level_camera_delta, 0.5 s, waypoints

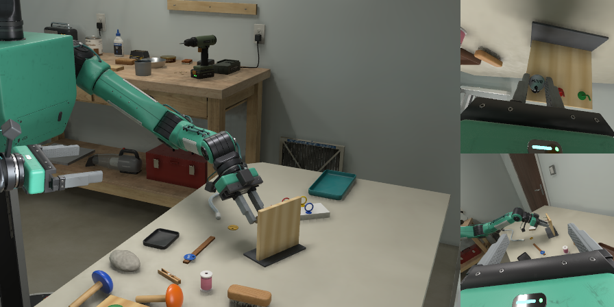R -278 376 1026, 81 9 58, 56 15 -81, 110. L 77 599 1268, 48 67 -57, 76 0 65, 29. Camera 707, 1 32 95, 100 -2 0

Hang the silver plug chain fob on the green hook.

R500500500500500500500 L495493506527500523493
